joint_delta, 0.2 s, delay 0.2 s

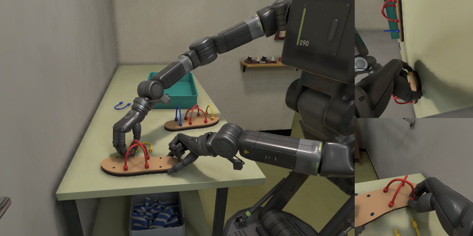R joints 63 23 -83 54 84 -24 0, 640 -84 34, 7 27 -96, 88 43 19, 5, tips 18 38 125, 22 61 126, 3 56 125, -13 52 122, -27 54 109. L joints 35 22 -61 83 51 -26 -75, 522 -14 12, 76 -13 -64, 18 98 0, 37, tips 14 -14 125, 14 -87 126, 7 -45 62, -10 -43 56, -22 -41 51. Torso joints 378. Base. Camera 687 567 454, -28 -86 -42, -95 30 1

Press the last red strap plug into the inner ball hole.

R511506481509511506507513t497492499i499506499m500507499r500510500l500509500 L494501506506489497509485t506482498i502522498m500500500r500500500l501500500 B500500500
